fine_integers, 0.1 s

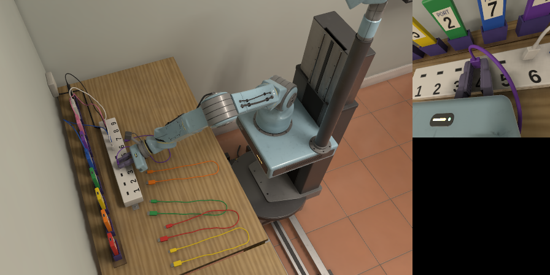R 715 -1 54, 95 0 -31, -1 -100 -1, 15. Base. Camera 727 872 1303, -23 -55 -80, -93 38 0
71513,-109,5417,-25361,210,-18452,1471,0,0,0

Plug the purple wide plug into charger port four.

71623,-37,3652,-25742,212,-17946,0,0,9,0
